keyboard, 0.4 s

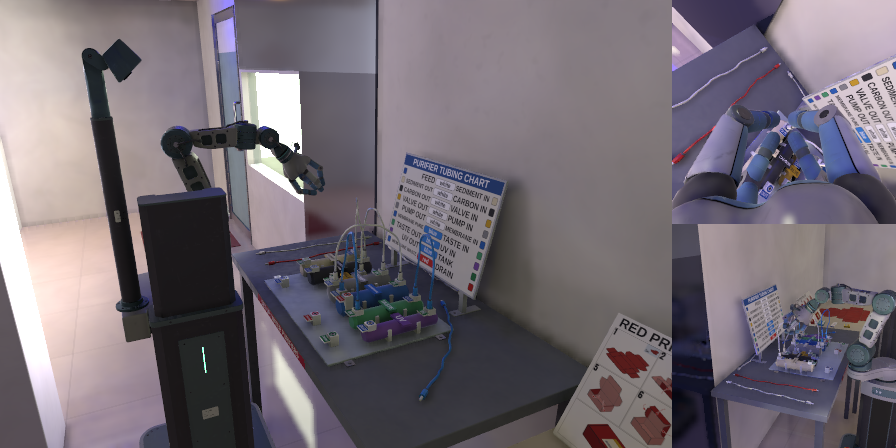R -77 432 1721, 61 74 29, 47 -5 -88, 22, tips 0 -21 157, 21 0 158, 0 21 157, -21 0 157. Base. Camera 728, -1 32 95, 100 2 0

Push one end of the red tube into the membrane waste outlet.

> d40 f65 w64 i14 e16 j6
